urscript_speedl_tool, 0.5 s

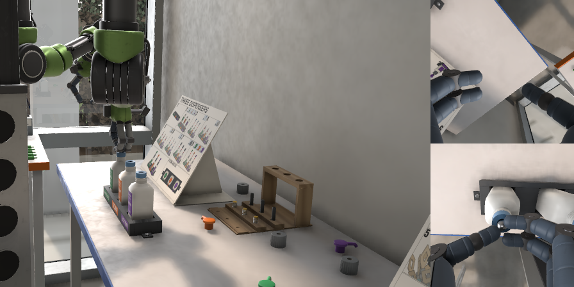R -254 320 1372, 0 100 0, 51 -1 -86, 2, tips 0 -11 129, 12 10 132, -12 7 130. L -406 222 1617, 0 100 0, -90 0 43, 45, tips 0 32 130, 12 -31 131, -12 -31 131. Base. Camera 464, 1 20 98, 100 -5 0

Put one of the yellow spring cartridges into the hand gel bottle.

speedl(in_tool([0.000, 0.001, 0.001, 0.00, 0.00, 0.00]), a=5) # right
rq_move(222) # right
set_thumb([0.000, -0.014, 0.000]) # right
set_index([0.000, 0.014, -0.002]) # right
set_middle([0.000, 0.019, 0.000]) # right
speedl(in_tool([0.000, 0.000, 0.000, 0.00, 0.00, 0.00]), a=5) # left
rq_move(164) # left
set_thumb([0.000, 0.000, 0.000]) # left
set_index([0.000, 0.000, 0.000]) # left
set_middle([0.000, 0.000, 0.000]) # left
set_base([0.000, 0.000, 0.000])
